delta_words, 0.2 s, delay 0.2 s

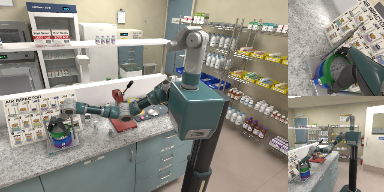R -478 675 806, 3 100 -1, -93 3 37, 96, tips 7 -4 124, 31 108 119, 4 117 116, -21 113 115, -31 122 88. Base. Camera 789, 2 45 89, 100 -5 0

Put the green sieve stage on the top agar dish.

R right 2 away 1 tipaway 0 close 9t499510502i499498501m500497501r499496501l502500500 B500500500
